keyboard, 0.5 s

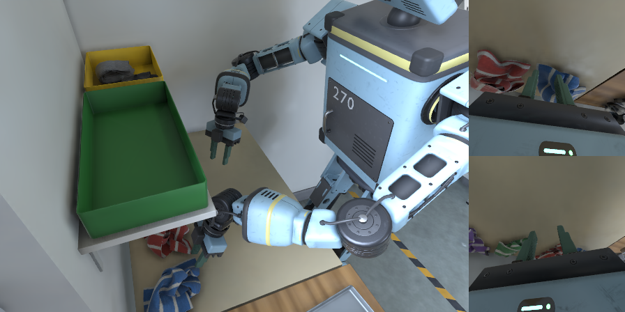R -43 637 735, -15 96 -22, 83 0 -56, 41. L -93 733 420, -39 91 -15, 36 1 -93, 32. Base. Camera 1553, 1 65 76, 100 -1 0

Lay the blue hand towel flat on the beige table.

L> a14 f18 s1 x1
